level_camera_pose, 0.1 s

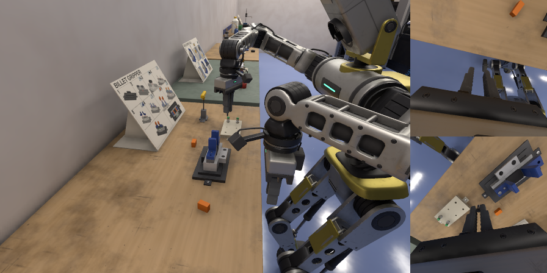R 83 338 831, 0 100 0, -63 1 -77, 9. L 142 355 395, 0 100 0, 18 0 98, 21. Base. Camera 507, 0 48 88, 100 0 0
R521585458500600500437501423009 L536589349500600500518500598021 B500500500

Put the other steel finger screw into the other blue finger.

R515579444500600500466501406000
